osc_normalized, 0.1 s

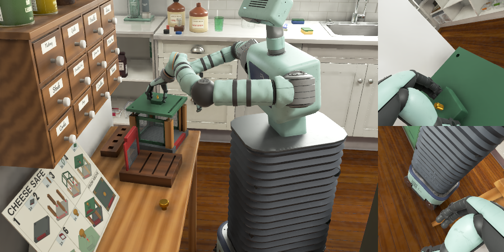R 215 -550 741, -11 -32 -94, -12 94 -31, 43, tips 13 12 105, 18 67 105, 4 67 106. L 475 -227 943, 1 0 -100, -84 55 -1, 41, tips 13 -13 105, 16 -67 105, 3 -67 105. Base. Camera 712 1263 1583, -22 -86 -45, -97 24 0

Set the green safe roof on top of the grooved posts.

[0.000, 0.000, 0.000, 0.000, 0.000, 0.000, -0.08, 0.000, 0.000, 0.000, 0.000, 0.000, 0.000, 0.000, 0.000, 0.000, -0.001, -0.001, -0.007, -0.001, 0.016, -0.015, 0.33, 0.000, 0.000, 0.000, 0.000, 0.000, 0.000, 0.000, 0.000, 0.000, 0.000, 0.000, 0.000]
